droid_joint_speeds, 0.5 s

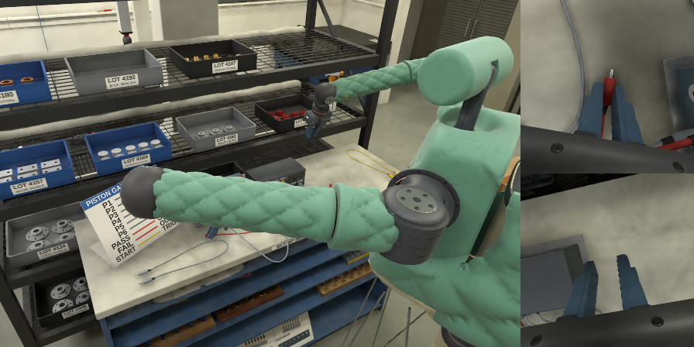R joints 112 73 -120 125 -105 75 -104, 656 -413 212, 24 -9 -97, -37 -93 -1, 23. L joints 95 33 -125 112 -121 76 -44, 718 164 16, 31 32 -90, 72 -70 0, 11. Torso joints 786. Camera -21 901 957, 49 -68 -55, -80 -60 3

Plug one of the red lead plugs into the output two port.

[0.00, 0.00, 0.00, 0.00, 0.00, 0.00, 0.00, 0.80, 0.05, 0.01, 0.02, 0.04, 0.04, 0.03, -0.03, 1.00, 0.000]
